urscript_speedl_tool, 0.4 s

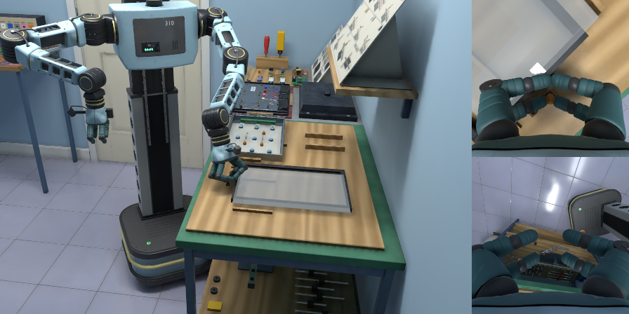R -449 667 1333, -1 100 0, -13 0 99, 28, tips 19 -22 109, 19 22 109, -19 23 109, -19 -23 109. L 0 750 1213, 25 91 -33, -80 0 -60, 0, tips 19 8 106, 19 -6 105, -19 -12 108, -19 11 108. Base. Camera 777, 1 47 88, 100 -2 0

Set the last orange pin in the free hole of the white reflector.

speedl(in_tool([0.000, 0.000, 0.000, 0.00, 0.00, 0.00]), a=5) # right
rq_move(190) # right
set_thumb([0.000, 0.000, 0.000]) # right
set_index([0.000, 0.000, 0.000]) # right
set_middle([0.000, 0.000, 0.000]) # right
set_ring([0.000, 0.000, 0.000]) # right
speedl(in_tool([-0.045, -0.101, -0.122, 0.13, -0.13, -0.48]), a=5) # left
rq_move(243) # left
set_thumb([0.000, 0.010, 0.008]) # left
set_index([0.000, -0.014, 0.012]) # left
set_middle([0.000, -0.011, 0.013]) # left
set_ring([0.000, 0.014, 0.012]) # left
set_base([0.000, 0.000, 0.000])
